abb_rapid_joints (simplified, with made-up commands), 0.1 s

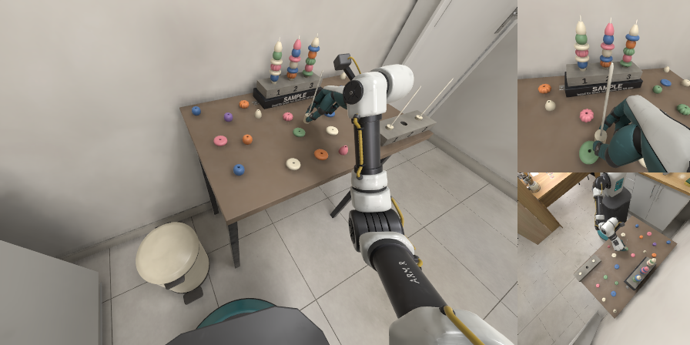R joints 56 29 103 38 -96 42, 650 -317 68, 17 47 -87, 94 -35 0, 6, tips 15 32 124, 16 63 125, 6 43 65, -10 41 58, -21 41 52. Torso joints 138. Base. Head -14 37. Camera 207 -25 409, 59 -19 -79, -24 -97 6
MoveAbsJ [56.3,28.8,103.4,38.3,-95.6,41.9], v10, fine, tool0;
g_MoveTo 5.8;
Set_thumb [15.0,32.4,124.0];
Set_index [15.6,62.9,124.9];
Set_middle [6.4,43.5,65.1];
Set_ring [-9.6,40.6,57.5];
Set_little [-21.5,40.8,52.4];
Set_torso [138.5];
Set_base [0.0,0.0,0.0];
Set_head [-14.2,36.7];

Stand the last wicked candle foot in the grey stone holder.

MoveAbsJ [59.6,35.1,97.7,42.1,-93.7,41.9], v300, fine, tool0;
g_MoveTo 0.0;
Set_thumb [16.0,43.3,120.7];
Set_index [17.0,52.9,121.9];
Set_middle [6.5,44.5,63.1];
Set_ring [-10.6,41.6,56.5];
Set_little [-21.3,41.2,51.4];
Set_base [0.1,-0.1,0.0];
